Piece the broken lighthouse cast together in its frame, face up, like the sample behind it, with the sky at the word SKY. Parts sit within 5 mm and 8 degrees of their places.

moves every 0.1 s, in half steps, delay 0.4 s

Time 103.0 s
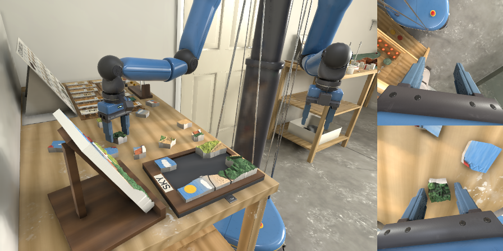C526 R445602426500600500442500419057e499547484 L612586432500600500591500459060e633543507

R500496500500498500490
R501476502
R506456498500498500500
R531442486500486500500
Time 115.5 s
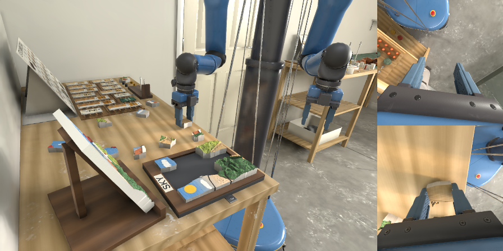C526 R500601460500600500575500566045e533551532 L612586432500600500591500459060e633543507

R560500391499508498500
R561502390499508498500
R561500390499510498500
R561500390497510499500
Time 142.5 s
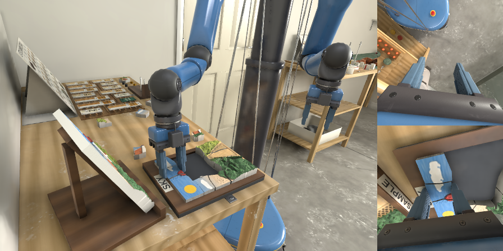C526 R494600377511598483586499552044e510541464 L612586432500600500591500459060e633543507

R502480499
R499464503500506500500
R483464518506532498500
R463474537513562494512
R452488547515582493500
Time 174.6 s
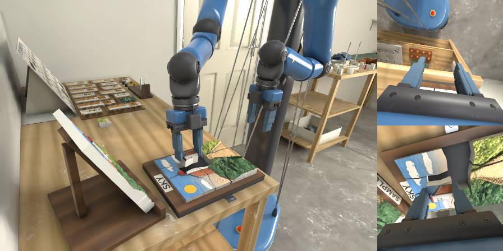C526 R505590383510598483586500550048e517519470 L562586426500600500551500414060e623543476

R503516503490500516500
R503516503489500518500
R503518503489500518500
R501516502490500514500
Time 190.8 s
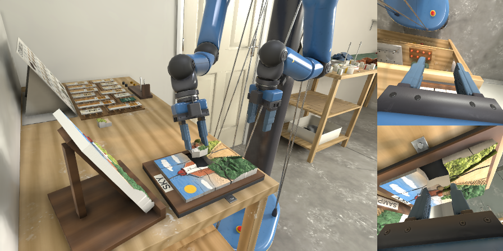C526 R512590394524588458591495541041e520541496 L562586426500600500551500414060e623543476

hold
hold
hold
hold
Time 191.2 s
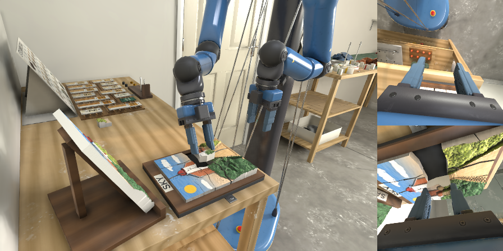C526 R515590390524587456588500547041e521540493 L562586426500600500551500414060e623543476

R498498501
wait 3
R486500515
R466500532
R440500557
R422498577
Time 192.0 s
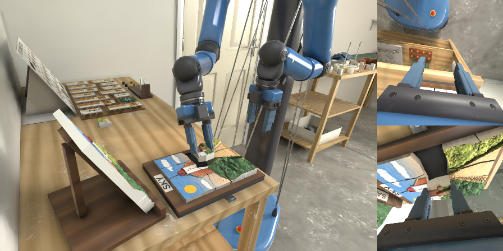C526 R514590390524587456588500547041e521540493 L562586426500600500551500414060e623543476

R414500586
R415504584
R430526569
R447548551
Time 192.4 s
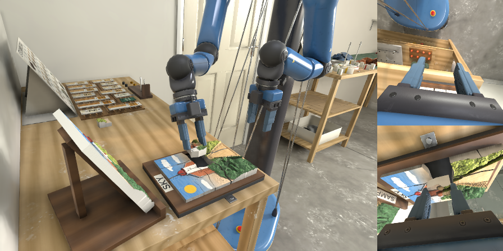C526 R507590397523587456588500547041e519542499 L562586426500600500551500414060e623543476

R473552528
R492540507501500502500
R498526501
R500514500
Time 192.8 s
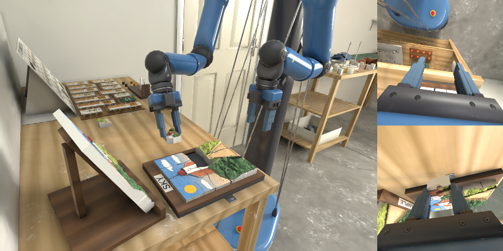C526 R489592414524587456588500547041e515547509 L562586426500600500551500414060e622543476

hold
hold
hold
R500500500500500500512
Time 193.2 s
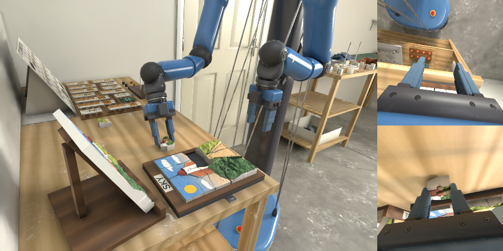C526 R486602418524587456588500547041e515547511 L562586426500600500551500414060e623543476

hold
hold
hold
hold
hold
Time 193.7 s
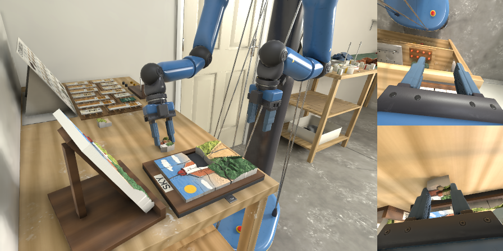C526 R486602418523587456588501547041e515547511 L562586426500600500551500414060e623543476

R500496500
R500480500
R500464500504504499500
R500458500515524493500
R500462500527548487518
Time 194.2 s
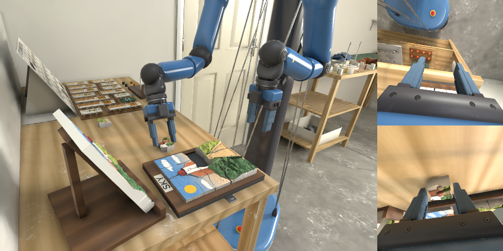C526 R486602418523587456588500547053e515547511 L562586426500600500551500414060e623543476

R500476500535564485500
R500494500537572486500
R499502498536576488500
R500504500536578493500
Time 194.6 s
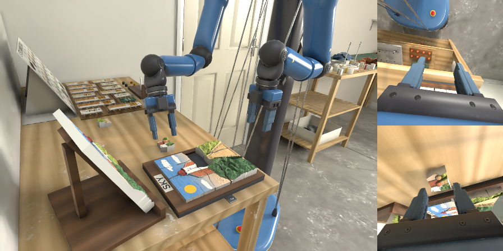C526 R486595418521589460593494535053e515547510 L562586426500600500551500414060e623543476

R500502500532578496500
R501500502529578499500
R501500502526574502500
R500502500523566505500
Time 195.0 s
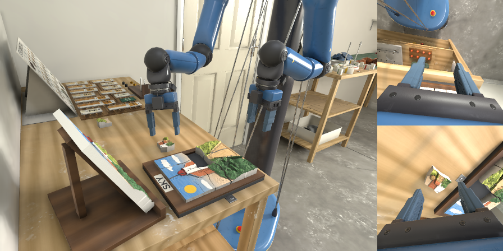C526 R486593418512596477596483478071e514544504 L562586426500600500551500414060e623543476

R500502500516548505500
R500500500510530505500
R498498501505514503500
hold
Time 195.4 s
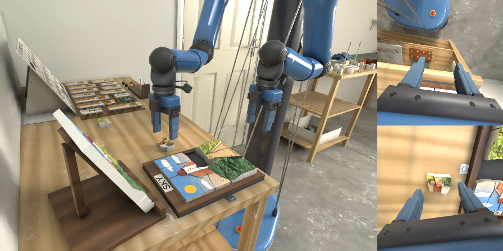C526 R486594418503600494568493427071e514540496 L562586426500600500551500414060e623543476

R501500502
hold
hold
hold
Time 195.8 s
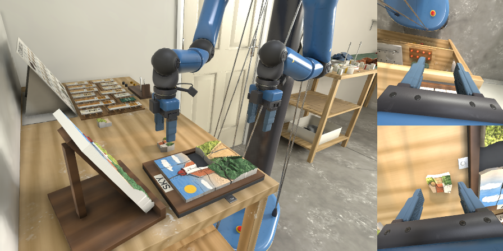C526 R485594418500600500552500414071e515538492 L562586426500600500551500414060e623543476

R500516500500498500500
R500532500500496500500
R500536500500496500500
R500532500
R500524500
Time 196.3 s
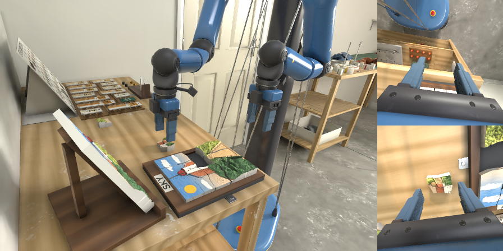C526 R485594418500600500552500415071e515538492 L562586426500600500551500414060e623543476

R500514500500500500460
R500506500500500500460
R500500500498500501460
hold
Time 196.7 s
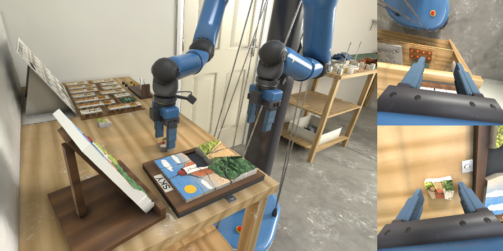C526 R485601418500600500554500416071e515538492 L562586426500600500551500414060e623543476

R500500500500500500460
R500500500500500500490
R500496500500500500490
R502478499500500500490
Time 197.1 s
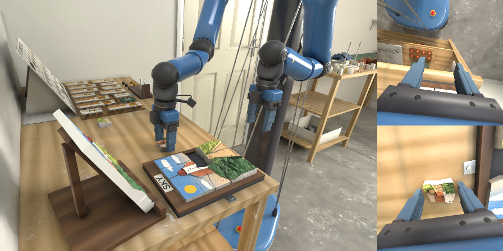C526 R485603418500600500554500416062e515538492 L562586426500600500551500414060e623543476

R505456496
R528442474
R553442449
R574464428502502499500
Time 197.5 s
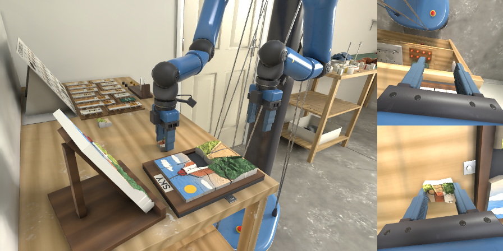C526 R485603418500600500554500416053e515538492 L562586426500600500551500414060e623543476

R585490416
R585500416
R577502425
R556500444
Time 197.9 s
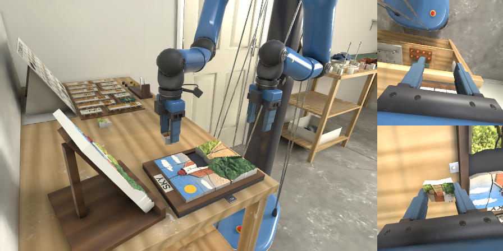C526 R491592412499600499554500416052e516536488 L562586426500600500551500414060e623543476

R535498466
R516500484
hold
R500498500
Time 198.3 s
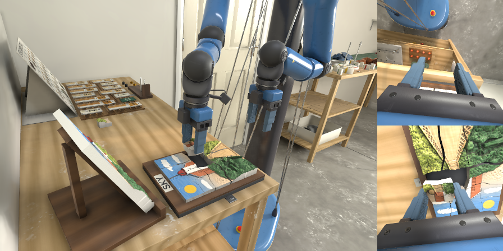C526 R509591395500600501553501415052e522523473 L562586426500600500551500414060e623543476

hold
R500500500
R500506500494500496500
R500512500487498492500
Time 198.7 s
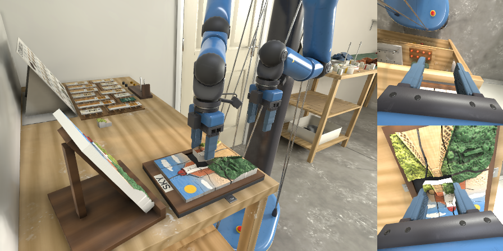C526 R514591390500600500553500415052e524517468 L562586426500600500551500414060e623543476

R499516504482498489500
R497514505477500486500
R497514503479500488500
R499516503484500490500
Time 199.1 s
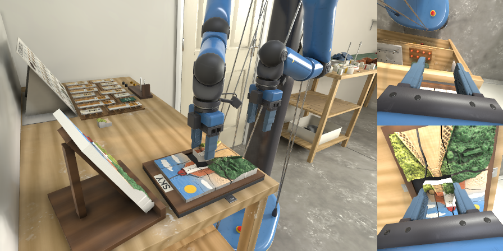C526 R514591390501600498553498415052e524518469 L562586426500600500551500414060e623543476

R500516500489500493500
R500516500
R500510500
R500506500
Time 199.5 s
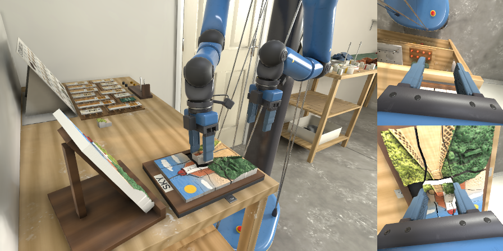C526 R514595391510598484553481417052e522529479 L562586426500600500551500414060e622543476

R500502500
hold
hold
R500500500500500500510
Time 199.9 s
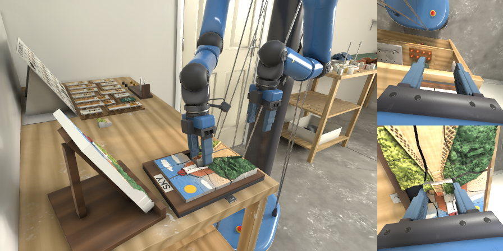C526 R514598391513597479552475419052e522531481 L562586426500600500551500414060e623543476

R500500500500500500506
hold
hold
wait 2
R503498497
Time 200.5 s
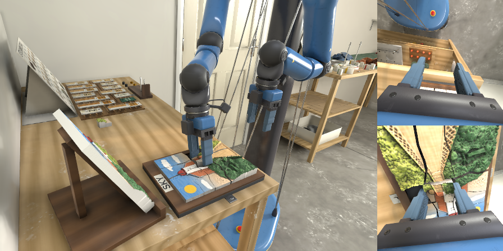C526 R514598391513597479552475418052e522530481 L562586426500600500551500414060e623543476

R506498492
R507498489
R506498492
R501500497
